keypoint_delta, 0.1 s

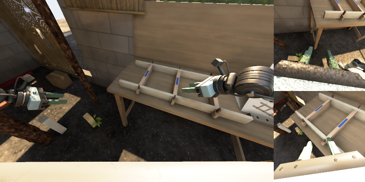R 258 330 317, -40 71 58, 83 1 56, 50. L -395 387 293, 51 71 49, 70 -1 -71, 46. Base. Head 0 48. Camera 532, 0 74 67, 100 0 0

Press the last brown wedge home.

R543494490489500479477500494 L500501500500501499500501499 B500500500 E500500
